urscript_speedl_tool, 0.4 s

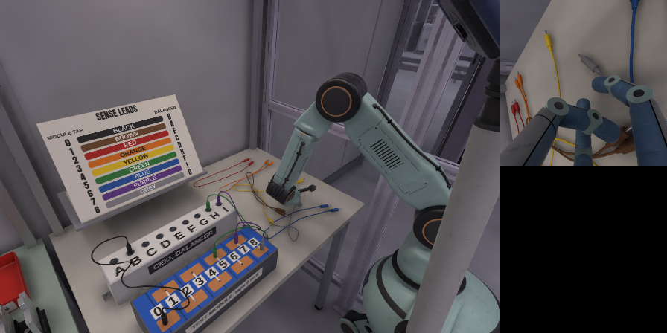R 195 691 858, 32 65 69, -28 76 -59, 29, tips 0 29 102, 17 10 147, -17 9 146. Base. Camera 742, 2 54 84, 100 -3 0

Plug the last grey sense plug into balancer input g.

speedl(in_tool([0.042, -0.003, -0.005, 0.01, -0.10, -0.05]), a=5)
rq_move(204)
set_thumb([0.000, 0.000, 0.000])
set_index([0.000, 0.000, 0.000])
set_middle([0.000, 0.000, 0.000])
set_base([0.000, 0.000, 0.000])
